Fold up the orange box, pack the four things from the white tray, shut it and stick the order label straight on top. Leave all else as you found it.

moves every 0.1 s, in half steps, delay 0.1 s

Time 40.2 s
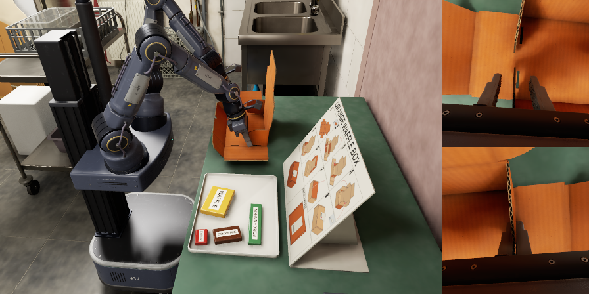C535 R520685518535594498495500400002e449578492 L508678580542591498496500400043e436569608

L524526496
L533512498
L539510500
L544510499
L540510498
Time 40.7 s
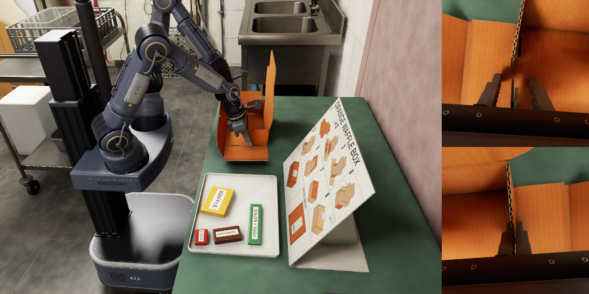C535 R520685518535594498495500400002e449578493 L516684579543590498496500400043e445571602

L533510498
L525510500
L514514502
L510522501
L508524500
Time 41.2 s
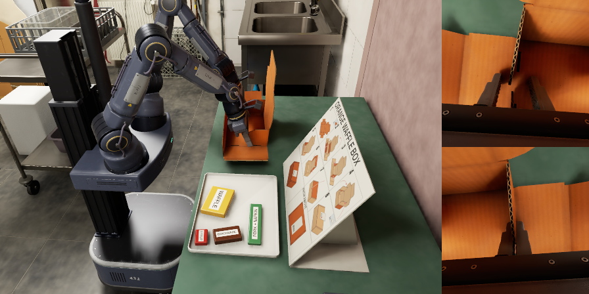C535 R520685518535594498495500400002e449578493 L521685578543590498496500400043e450573601

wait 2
L508522500500500498460
L508522500500500498460
L508524500500500500460
hold
L506524501500500500468
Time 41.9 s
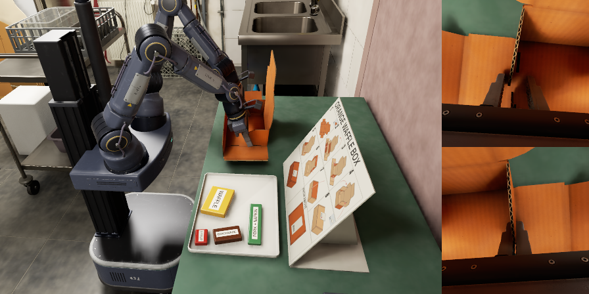C535 R520685518535594498495500400002e449578493 L522685578543590498495500400026e450573601

hold
hold
hold
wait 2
R502502499500500500500
hold
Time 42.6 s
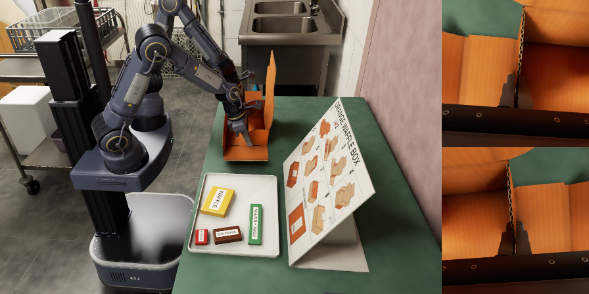C535 R520685518535594498495500400002e449578493 L522685578543590498495500400003e451573601

R504502501
hold
R500500500
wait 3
R500500500500500500510
R500500500500500500507
hold
hold
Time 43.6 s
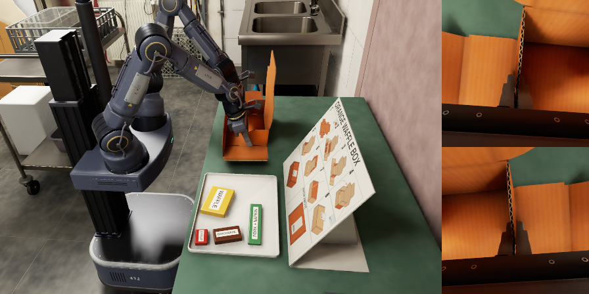C535 R520685518534594498494500400002e448577493 L522685578544590498495500400003e450573601

hold
R502502500
R500498500499500504500
R496474499501500513500
R494446499500498515500
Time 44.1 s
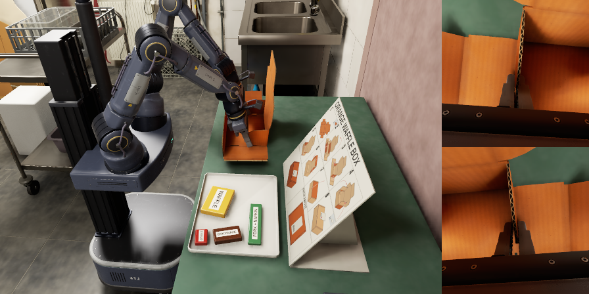C535 R519685518533594498495500400008e448578492 L522685578544590498495500400003e450573601

R492416500500498515500
R482404497500500515500
R451424483501500519500
R417458469501500521500
R395484457500500523500
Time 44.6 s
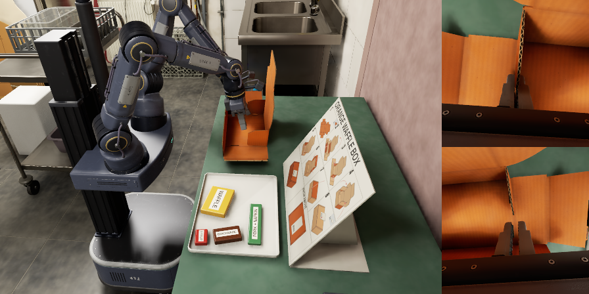C535 R511664516517598499495500400008e440573484 L522685578544590498495500400003e450573601

R392502456500500523500
R410534463501500521500
R435562473500500516500
R471582484
R506582493
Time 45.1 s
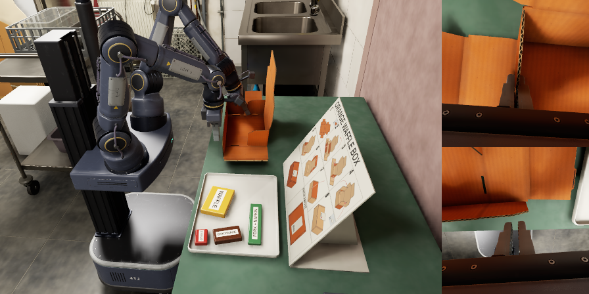C535 R488672506501600500496500400008e429570475 L522685578544590498495500400003e450573602

R540552496
R560516501
R566502515
R560500532
R547500551
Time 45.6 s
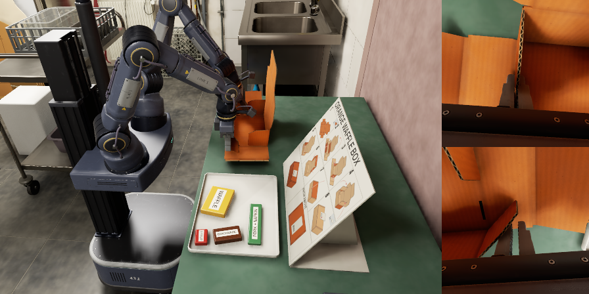C535 R500681508500600500496500400008e443575480 L522685578544590498495500400003e450573601

R529500563
R505500567
R485500566
R465500555
R460500537
